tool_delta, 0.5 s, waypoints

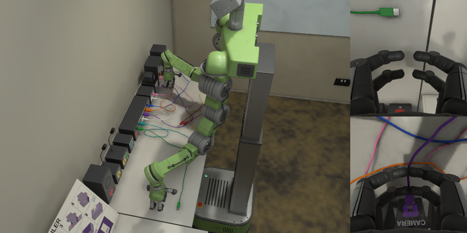R -92 1353 1685, 0 100 -1, -26 -1 -97, 0, tips 19 -7 131, 18 6 132, -18 8 130, -18 -8 130. L -128 1323 770, 0 100 0, -23 0 -97, 13, tips 19 15 130, 18 -15 131, -18 -15 130, -18 15 131. Base. Camera 2249, -3 70 72, 100 4 0

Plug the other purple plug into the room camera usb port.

R494501509500499500500t500509494i500486491m500488493r500512493 L500501500500500500501t500500500i500500500m500500500r500500500
